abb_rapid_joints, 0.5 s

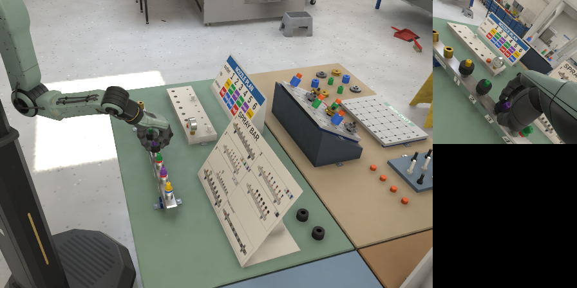R joints 75 -7 117 29 -86 -50, 281 -334 116, 0 1 -100, 93 -37 -1, 27, tips 17 33 148, 32 79 150, 8 80 150, -13 49 71. Torso joints 823. Base. Camera -506 -1129 977, 66 44 -61, 58 -82 3
MoveAbsJ [75.5,-7.5,116.7,29.0,-86.2,-49.6], vmax, fine, tool0;
g_MoveTo 27.4;
Set_thumb [16.6,33.4,148.0];
Set_index [31.5,79.5,150.1];
Set_middle [7.7,80.3,149.6];
Set_ring [-13.4,48.9,71.4];
Set_torso [823.5];
Set_base [0.0,0.0,0.0];

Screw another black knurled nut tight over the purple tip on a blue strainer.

MoveAbsJ [72.3,-11.2,120.0,21.2,-78.4,-34.5], vmax, fine, tool0;
g_MoveTo 12.6;
Set_thumb [24.8,65.5,136.8];
Set_index [29.0,62.0,144.4];
Set_middle [7.7,63.5,143.2];
Set_ring [-13.4,50.5,67.4];
